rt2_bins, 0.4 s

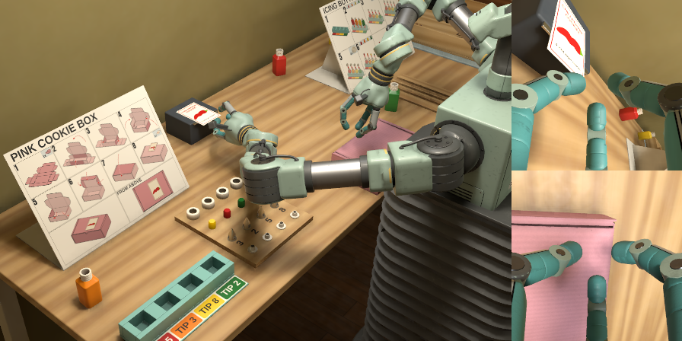R 373 5 160, 22 20 -95, 89 -43 12, 30, tips 0 -23 147, 20 12 147, -19 11 147. L 723 144 120, 91 -38 -16, 18 3 98, 23, tips 0 19 147, 17 -10 146, -17 -10 146. Base. Camera -390 1344 1123, 51 -62 -59, -77 -64 1

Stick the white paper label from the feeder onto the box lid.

0 128 128 128 128 128 128 202 128 128 128 128 128 128 128 128 128 128 131 126 131 128 131 213 128 128 128 128 128 128 128 128 128 128 128 128
